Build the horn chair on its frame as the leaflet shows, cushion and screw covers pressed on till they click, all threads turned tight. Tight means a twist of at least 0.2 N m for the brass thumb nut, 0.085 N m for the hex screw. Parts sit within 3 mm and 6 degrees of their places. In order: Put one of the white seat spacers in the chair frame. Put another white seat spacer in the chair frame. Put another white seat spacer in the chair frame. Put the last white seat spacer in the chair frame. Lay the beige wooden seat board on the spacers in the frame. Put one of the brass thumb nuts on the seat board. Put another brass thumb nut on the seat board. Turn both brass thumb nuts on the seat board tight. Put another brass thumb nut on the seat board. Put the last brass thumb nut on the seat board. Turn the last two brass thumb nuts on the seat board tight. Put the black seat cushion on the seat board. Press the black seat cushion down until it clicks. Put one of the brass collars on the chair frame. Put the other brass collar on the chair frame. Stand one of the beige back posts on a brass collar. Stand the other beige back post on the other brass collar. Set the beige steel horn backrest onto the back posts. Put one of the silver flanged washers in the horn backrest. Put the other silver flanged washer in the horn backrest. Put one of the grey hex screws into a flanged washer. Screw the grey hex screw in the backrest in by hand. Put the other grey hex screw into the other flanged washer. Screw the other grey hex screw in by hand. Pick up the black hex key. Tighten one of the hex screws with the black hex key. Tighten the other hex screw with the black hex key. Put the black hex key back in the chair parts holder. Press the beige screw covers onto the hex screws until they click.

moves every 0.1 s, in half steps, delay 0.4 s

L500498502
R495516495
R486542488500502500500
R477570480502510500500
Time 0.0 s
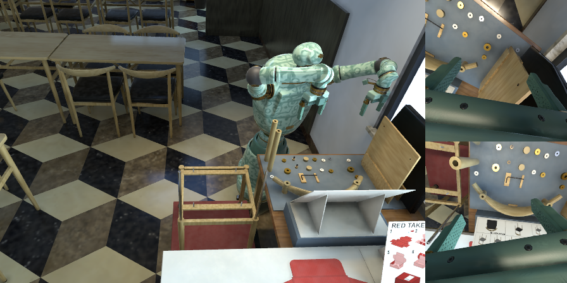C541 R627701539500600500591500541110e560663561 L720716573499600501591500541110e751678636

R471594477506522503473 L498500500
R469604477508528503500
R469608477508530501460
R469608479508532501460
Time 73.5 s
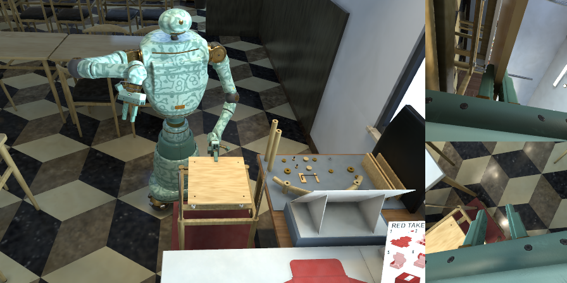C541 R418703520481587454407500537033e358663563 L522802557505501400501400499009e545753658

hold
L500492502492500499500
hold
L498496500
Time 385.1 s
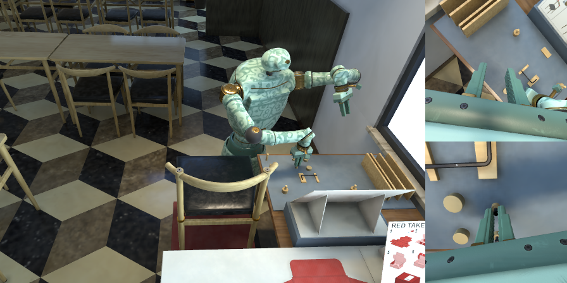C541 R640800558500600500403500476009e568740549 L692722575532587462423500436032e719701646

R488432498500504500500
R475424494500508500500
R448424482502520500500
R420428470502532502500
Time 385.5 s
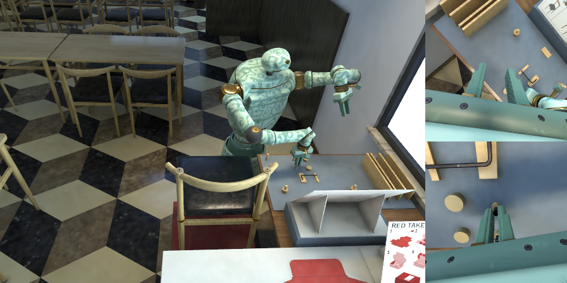C541 R640796557500600500403500476009e567737548 L692722575532587462423500436032e719701646

R400438463502538502500
R393446460502540502500
R389454459502538502500
R387458459502536502500
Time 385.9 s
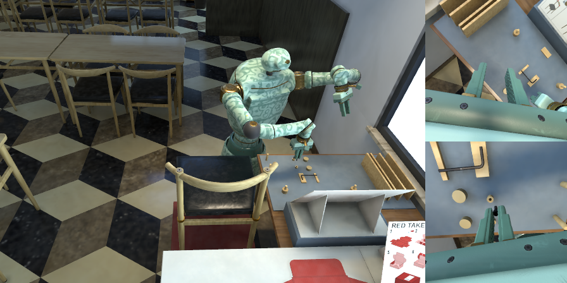C541 R632781555501600500401501487009e557725543 L692722575532587462423500436032e719701646

R385464458502534502500
R385468458502530502500
R387470457500526502500
R389470459500522502500
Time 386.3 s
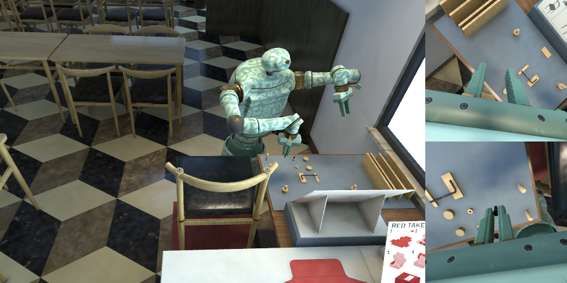C541 R609770546501600500401501515009e533716541 L692722575532587462423500436032e719701646

R406476466500516502500
R433484476502510502500
R464492486500506502500
hold
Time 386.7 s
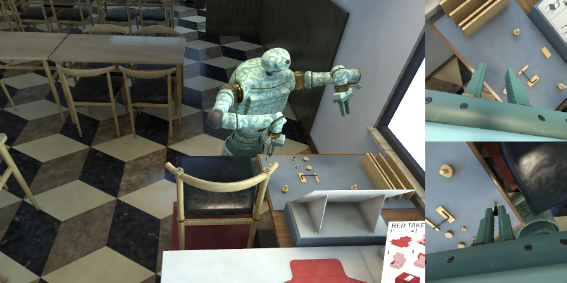C541 R585763537501600500407501536009e510713546 L692722575532587462423500436032e719701646

hold
hold
B499498501
B496493504
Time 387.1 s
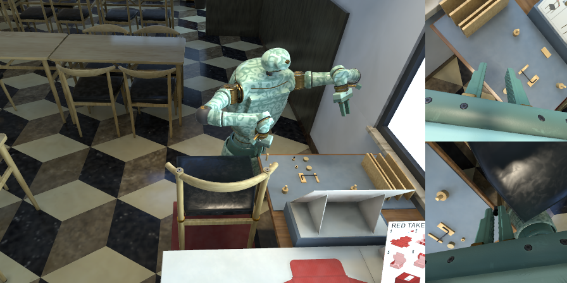C541 R572760532500600500409500542009e502713550 L692722575532587462423500436032e719701646

B493486507
B489479511
B486472515
B483466518
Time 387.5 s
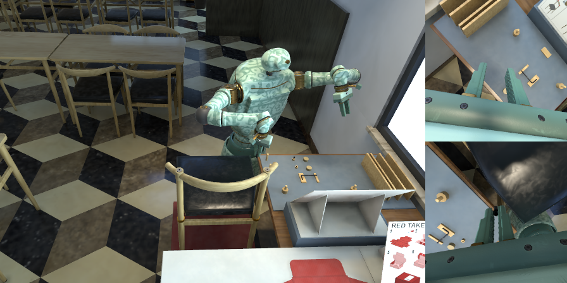C541 R572760532500600500409500542009e502713549 L691722575532587462424500436032e717701647

B480461521
B478458523
B477454524
B477452525
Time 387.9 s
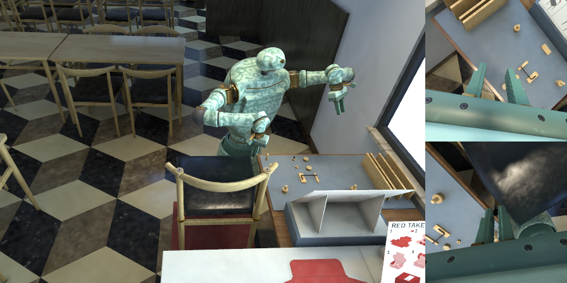C541 R566760533500600500408500539009e494713546 L683722580533587463426500433032e705701653

B476452525
B476453524
B478455524
B480459522
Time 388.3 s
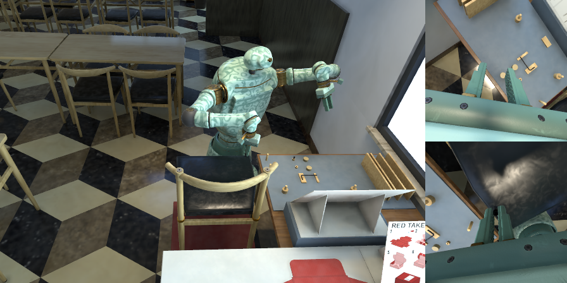C541 R554760533500600499405500532009e481713541 L668722588536587465431500428032e684701663

B482464519
B484469517
B487475513
B491482509
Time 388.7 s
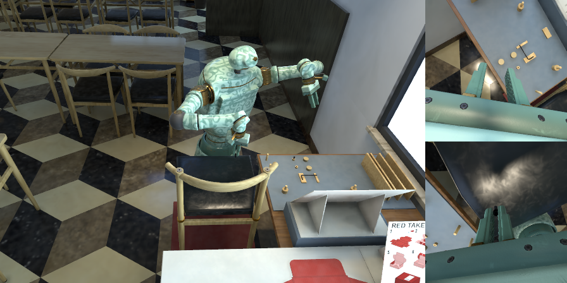C541 R542760531500600499403500525009e469713535 L651722595538587468436500423032e663701671

B495490505
hold
hold
hold
